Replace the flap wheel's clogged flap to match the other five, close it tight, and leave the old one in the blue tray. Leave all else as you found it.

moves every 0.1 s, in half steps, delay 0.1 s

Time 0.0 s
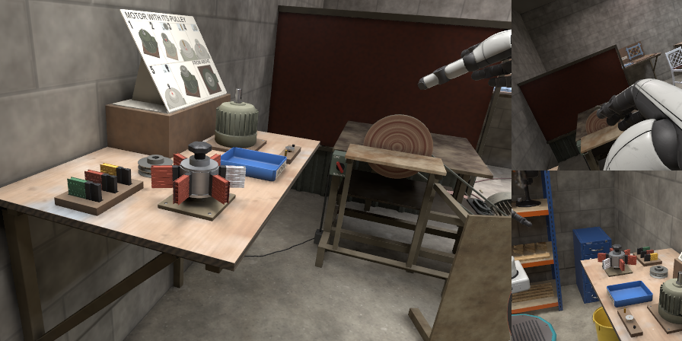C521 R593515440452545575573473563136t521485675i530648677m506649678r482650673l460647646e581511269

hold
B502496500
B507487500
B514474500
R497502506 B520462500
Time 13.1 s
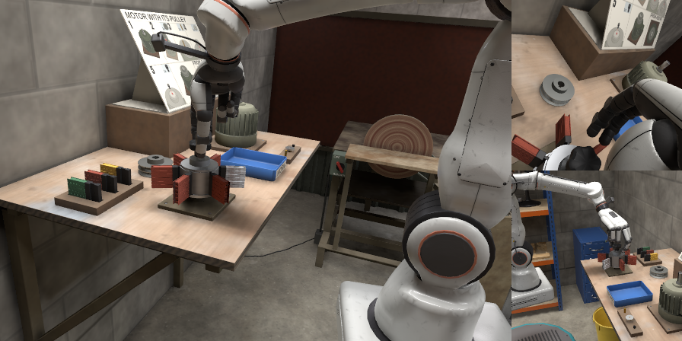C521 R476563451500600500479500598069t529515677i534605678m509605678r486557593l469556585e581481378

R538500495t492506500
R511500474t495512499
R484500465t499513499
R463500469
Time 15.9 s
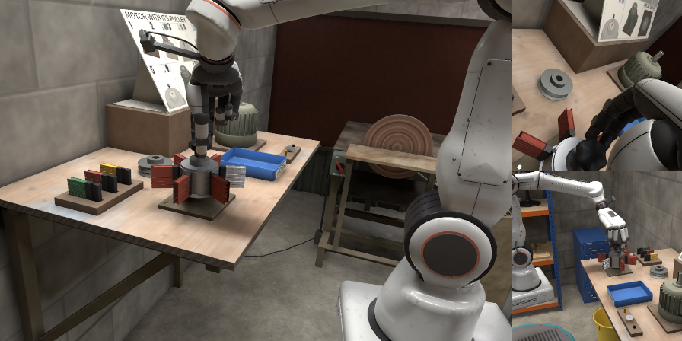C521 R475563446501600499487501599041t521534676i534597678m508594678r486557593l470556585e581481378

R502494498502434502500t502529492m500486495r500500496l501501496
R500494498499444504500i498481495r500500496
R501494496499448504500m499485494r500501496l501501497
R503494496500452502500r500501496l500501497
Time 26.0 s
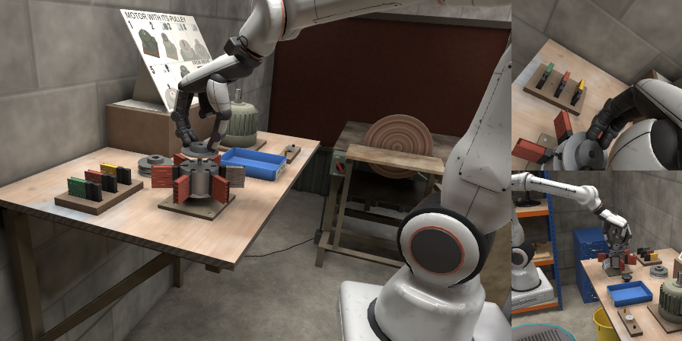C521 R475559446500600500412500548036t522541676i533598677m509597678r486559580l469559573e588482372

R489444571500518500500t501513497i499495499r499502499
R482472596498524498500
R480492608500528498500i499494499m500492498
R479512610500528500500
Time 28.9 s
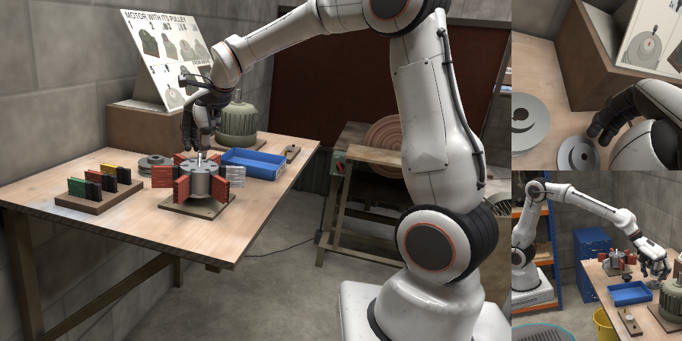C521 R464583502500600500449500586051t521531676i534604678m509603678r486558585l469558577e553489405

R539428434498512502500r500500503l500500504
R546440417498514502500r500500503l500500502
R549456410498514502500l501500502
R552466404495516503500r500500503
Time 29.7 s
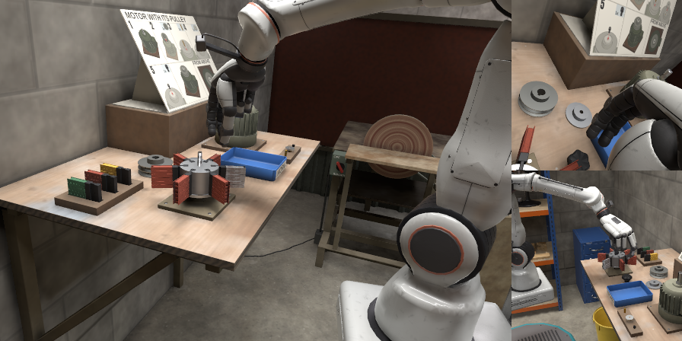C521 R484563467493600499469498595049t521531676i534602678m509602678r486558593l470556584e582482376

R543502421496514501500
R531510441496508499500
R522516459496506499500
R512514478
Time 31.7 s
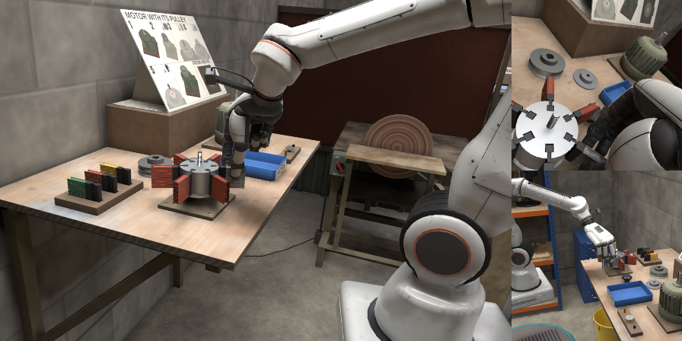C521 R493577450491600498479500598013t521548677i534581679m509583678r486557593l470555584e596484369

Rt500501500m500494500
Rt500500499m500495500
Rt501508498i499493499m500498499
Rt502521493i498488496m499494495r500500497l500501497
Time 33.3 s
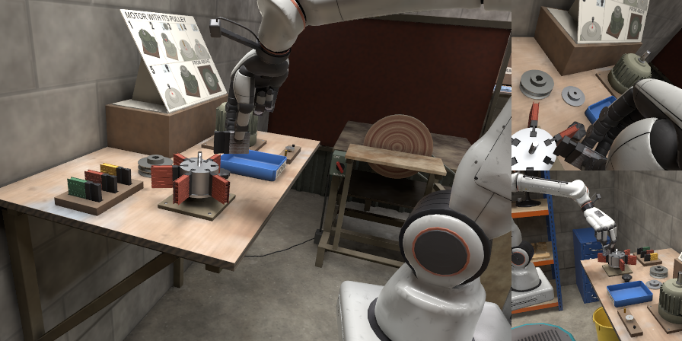C521 R494555454491600498479500598006t521552676i534578679m510579677r486559580l469559573e598485367

R524480612
R528502621
R528516621
R527536615
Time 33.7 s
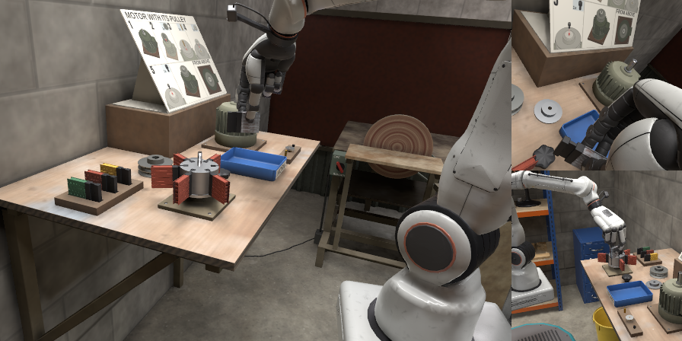C521 R499552478491600496478502598006t521552676i534578679m509579677r485560579l469559572e586482370

R527552607
R522566590
R516574566504502499500
R509570538
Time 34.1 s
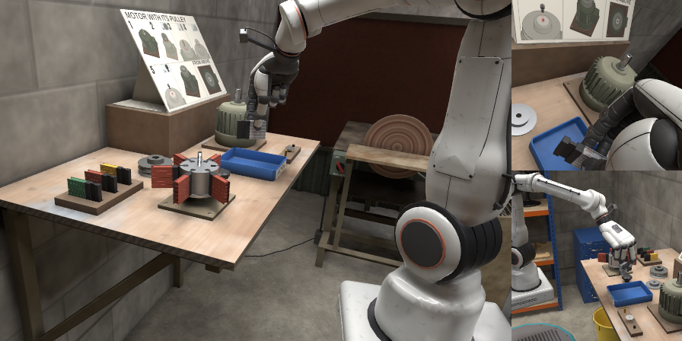C521 R504563500492600496478502598006t521552676i534578679m509579677r485560579l469559572e575481383

R505558515
R502532502
hold
hold
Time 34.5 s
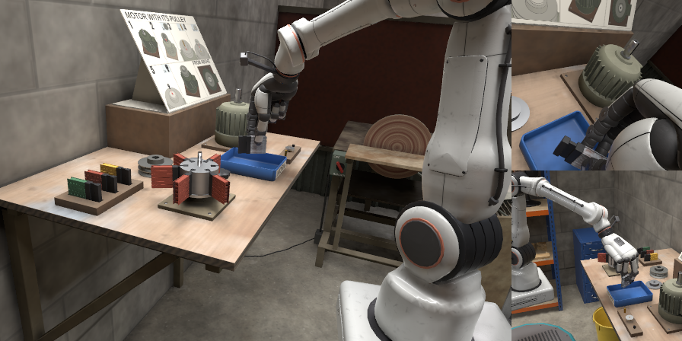C521 R504573504492600497479501598006t521552676i534578679m509579677r485560579l469559572e572482388

Rt505532487r500501500
hold
hold
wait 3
R500510500502502502500
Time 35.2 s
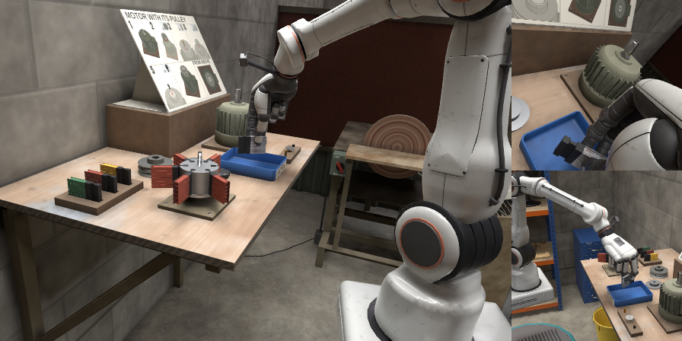C521 R504574504492600498479501598006t521552676i534578679m509579677r486561579l469559572e573482388

R500522500503504505500
R502540498
R502550498
R500546500
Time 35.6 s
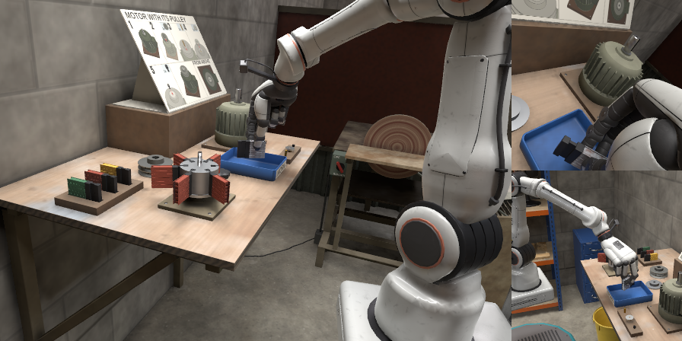C521 R504578504490599499480499598006t521552676i534578679m509579677r486561579l469559572e572482389

R500532500
R500516498
hold
hold
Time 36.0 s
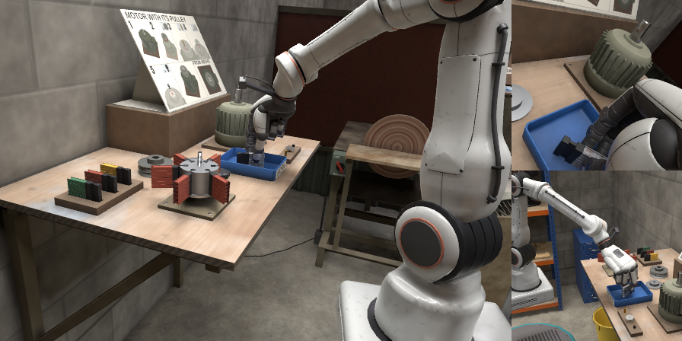C521 R504586504490599499481499598006t521552676i534578679m509579677r486561579l469559572e571482391

Rt504524491i497487495m499489494
Rt501508498i499496499m499496499
Rt500499500i500501500m500501500
Rt500499500i500501500m500501500
Rt500499500i500502500m500502500
Rt500498500i500502500m500502500
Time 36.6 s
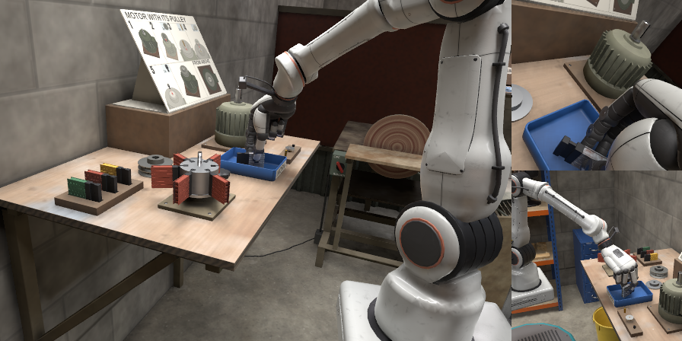C521 R504586504490599499481499598009t521550677i535580679m509580678r486561579l469559572e571482391

Rt500495500i500508500m500506500r500499502l500499502
R500496500i499507499r500500505
R500478500t500498500i499504499r500498505l501497507
R500458498t501501500r500497509l501499505
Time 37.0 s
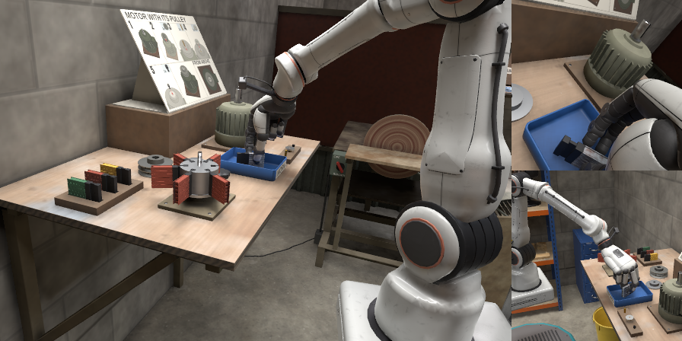C521 R504586504490599499481499598021t521545677i534587678m509586678r486560583l468558574e571482391

R497442495502496500500l502497505
R487438492500490500500r500501505l501498504
R469448480500474498500r500500503l501498504
R453468469503460496500r500500503
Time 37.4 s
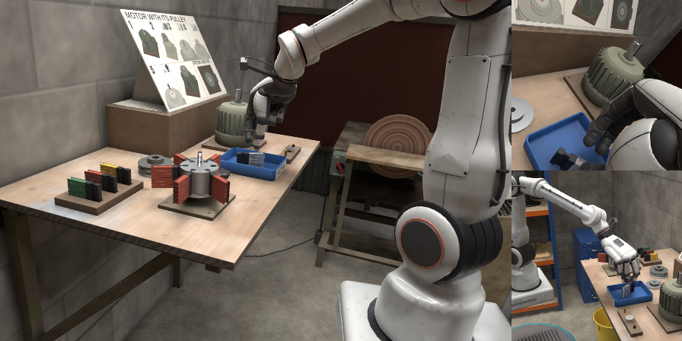C521 R502573503490599499475498597020t521546677i534587678m509587678r486558591l470555581e573482387

R446482463505454497500l500501502
R442486461505450497500
R440490460505448497500l500501501
R440492460502448498500
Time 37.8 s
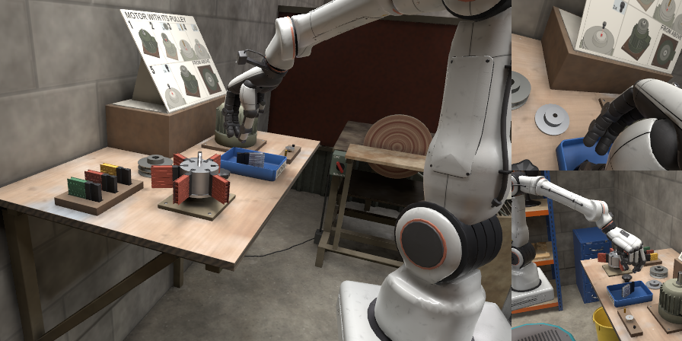C521 R490569494494600500442497581020t522546677i534587678m509587678r486558593l469555584e573482386

R441494458502448500500
R439494458504446501500
R435496455506444501500
R432498453506440501500
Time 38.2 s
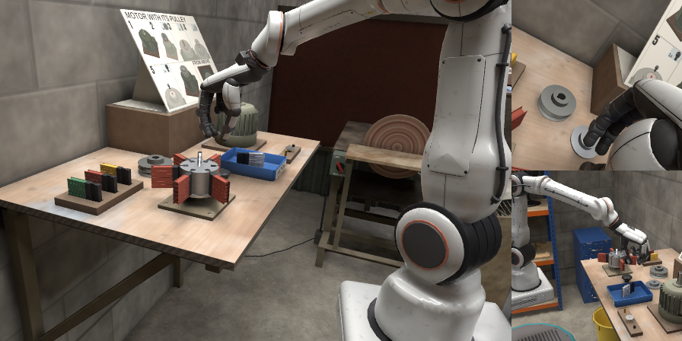C521 R477568486496600502415496552020t522546677i534587678m509587678r486558593l469555584e571482389

R430498450506438503500
R428500450504436503500
R424500447503432505500
R424502447505432505500
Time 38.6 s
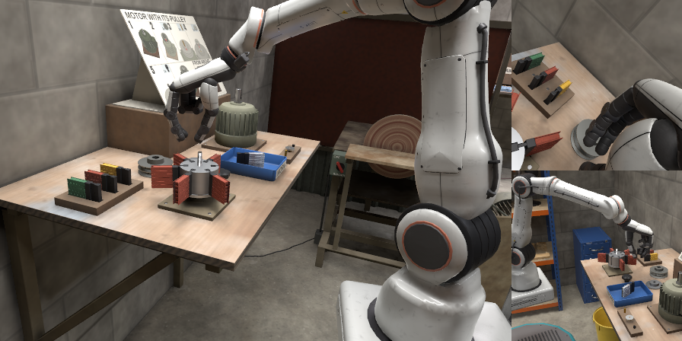C521 R462567475495600505400494506020t522546677i534587678m509587678r486558593l469555584e564484396

R422504447505432505500
R422506447503432507500
R422508447503430507500
R426508448503432507500
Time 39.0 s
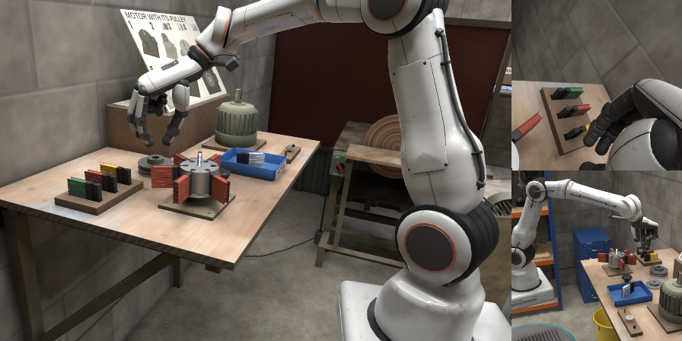C521 R445568463488599505411492456020t522546677i534587678m509587678r486558593l469555584e553489406

R426510448500432508500
R426514450500432508500
R431518455501436506500
R437522458499442506500
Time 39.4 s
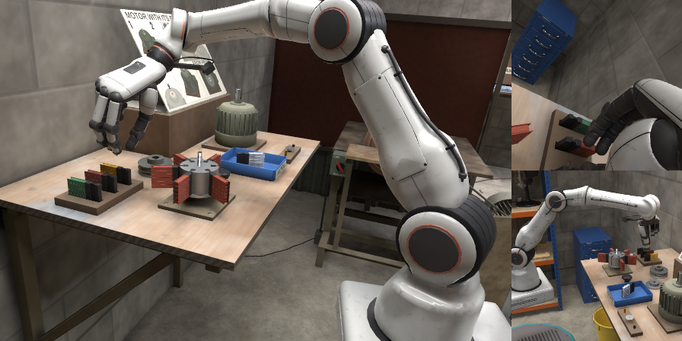C521 R430569454482598501440490421020t522546677i534587678m509587678r486558593l469555584e536501416

R453526467497458504500
R470526478498472502500
R486516489498486502500
hold
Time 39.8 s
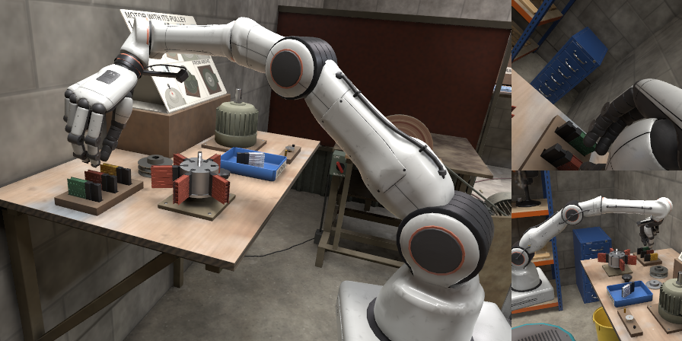C521 R419575446480598494471488405019t522546677i534587678m509587678r486558593l469555584e520517422

R502500498
hold
hold
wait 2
R504498499
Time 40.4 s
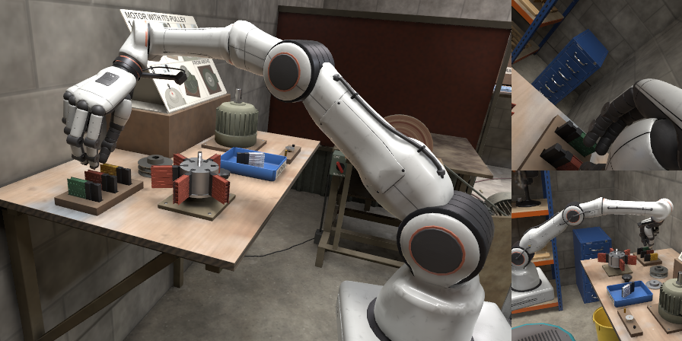C521 R418575446480598493472487405019t522546677i534587678m509587678r486558593l469555584e519518422

hold
R502496500
hold
hold
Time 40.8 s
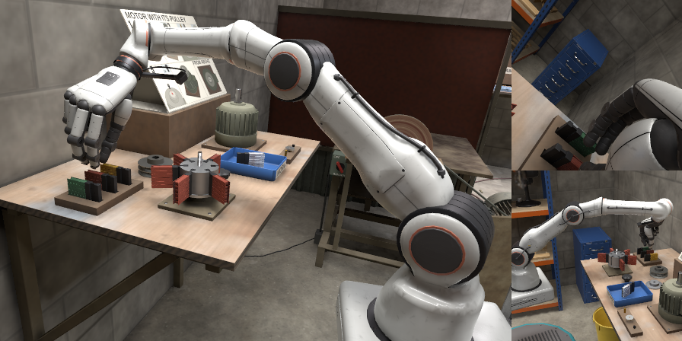C521 R419575446480598493472487405019t522546677i534587678m509587678r486558593l469555584e519518422

R500506498502502500500
R500514498
R500520498
R502522500
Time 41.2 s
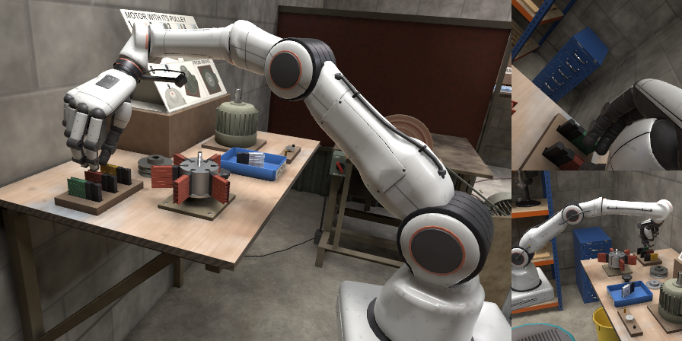C521 R418577446480598494471488405019t522546677i534587678m509587678r486558593l469555584e520518422

R502522500
R502520500
R500522498
R500520498
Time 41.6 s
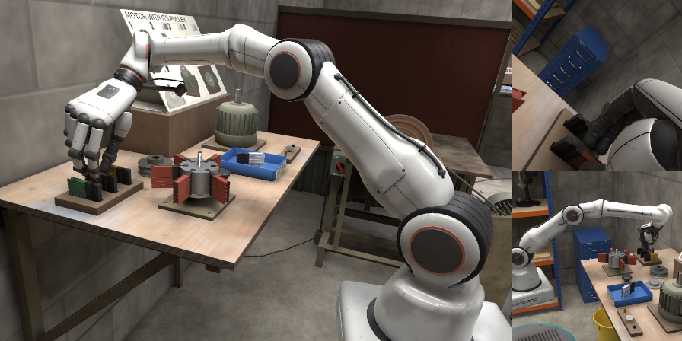C521 R418582446480598494471488405019t522546677i534587678m509587678r486558593l469555584e519518422

R502512498
hold
Rm499500500
hold
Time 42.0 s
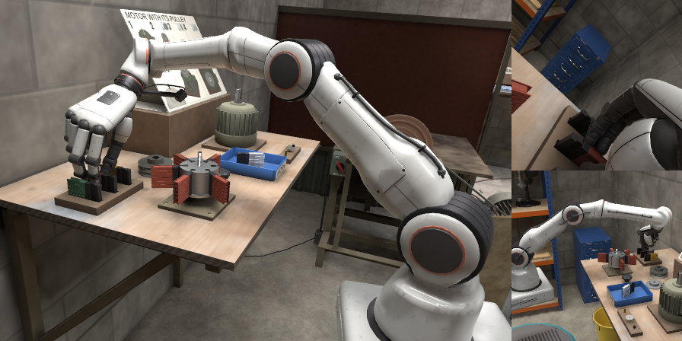C521 R418585446480598494471488405019t522546677i534587678m509587678r486558593l469555584e519518422

hold
Rt500503500i500498500m500498500
Rt500505500i500496500m500495500
Ri500496500
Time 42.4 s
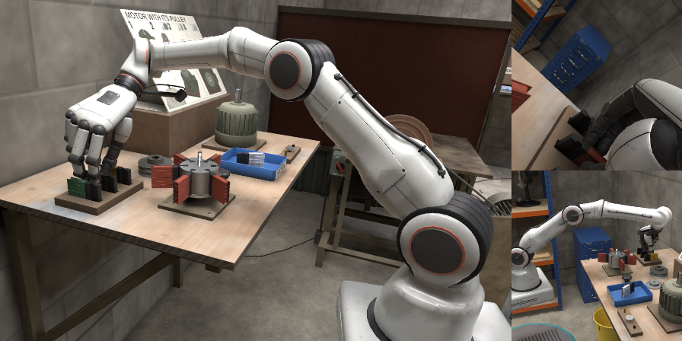C521 R418585446480598494471488405017t522548677i534586678m509586678r486558593l469555584e519518422

Rt500504500i500495500m500495500
Rt500504500i500495500m500495500
Rt500499500i500495500m501500500
Rt500507498i499498499m500498499
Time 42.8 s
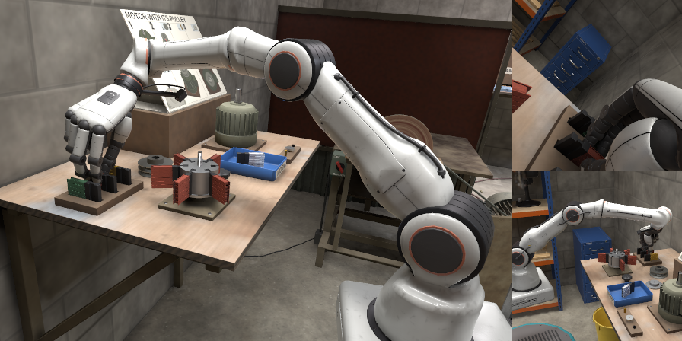C521 R418585446480598494471488405009t522551677i534582678m509581678r486558593l469555584e519518422

R500500500t501519493i498493497m500493496r500500497l501501497
Rt503531488i497489495m499486493r500500496l501501496
R502494498t504531487i497486494m499485492r500500496
R502476498i497485494r500500496l501501496
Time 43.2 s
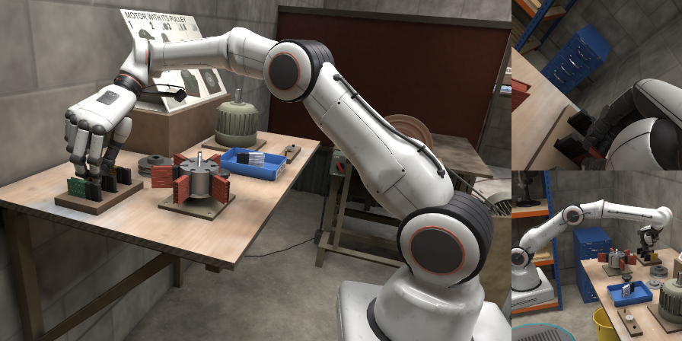C521 R418585446480598494471488405006t521553676i533581678m509581678r486558591l470556582e519518422

R502454498r500500496
R502430498r500501496l501501497
R504410499r500501496l500501497
R509400498500506500500
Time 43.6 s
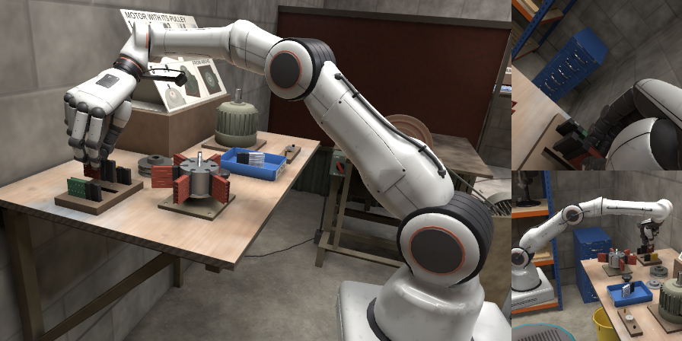C521 R418574446480598494471488405006t522554676i533581678m509581677r486558586l470557577e520518422

R516404499500516500500r499501496l500501497
R527420499500526500500
R537442499500534500500r499501497l500501498
R543456498500542500500
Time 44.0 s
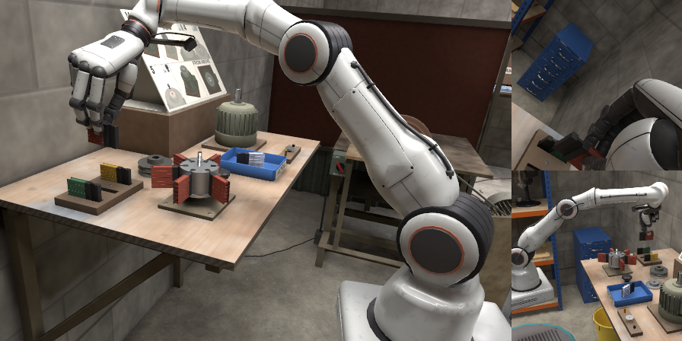C521 R422555446479598497457488410006t522554676i533581678m509581677r486559582l469559574e525510419

R549464499500548502500r500502498l500501499
R553468498500550502500
R556472496500554500500
R559476499500560500500
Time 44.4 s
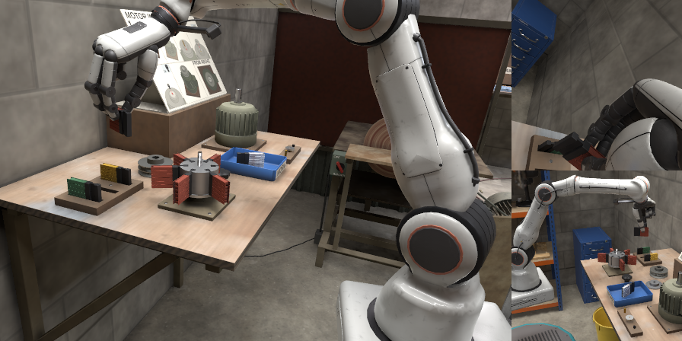C521 R433548446479598504428488431006t522554676i533581678m509581677r486561580l469560572e544493407

R563478500502564500500
R565480498502564500500
R562486497502562500500
R555490498502556500500
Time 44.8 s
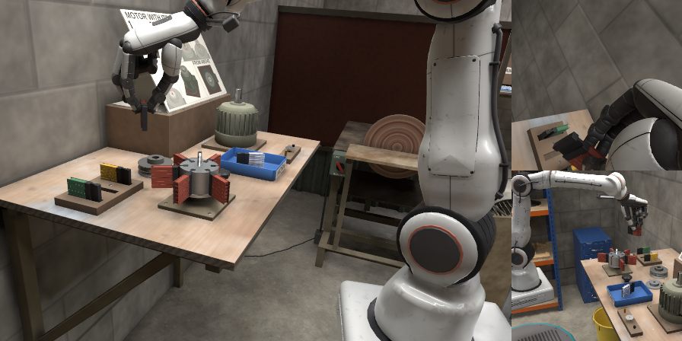C521 R446544447484598512405488472006t522554676i533581678m509581677r486561580l469560572e565483390

R551494499502552500500
R547496501502548498500
R543498500502544498500
R539498499500542498500
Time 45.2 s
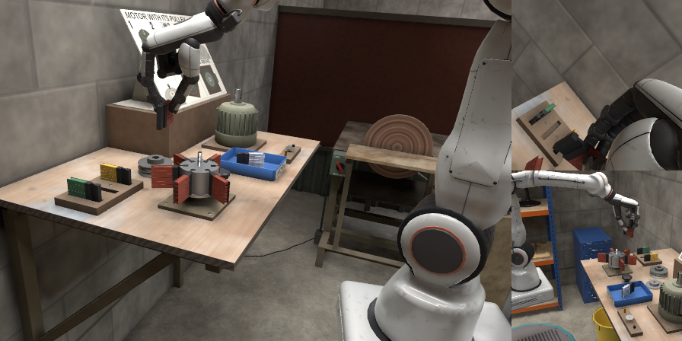C521 R457544448489598518401487511006t522554676i533581678m509581677r486561580l469560572e580481378

R538500501500540498500
R538502501503540496500
R538504501503540496500
R538506501501542496500
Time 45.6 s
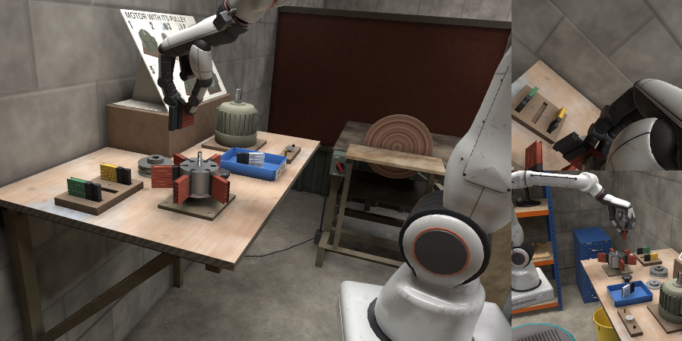C521 R466544448495598520410487541006t522554676i533581678m509581677r486561580l469560572e589482373

R542508502501546496500
R546510503500550498500
R552518504500556498500
R558526505501564496500
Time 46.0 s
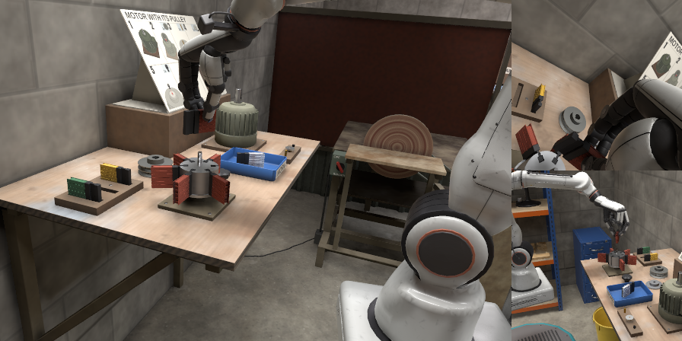C521 R476546448502598520430488570006t522554676i533581678m509581677r486561580l469560572e595483371

R560536505501566496500
R554544506501560496500
R542550506501548494500
R526552503501530494500
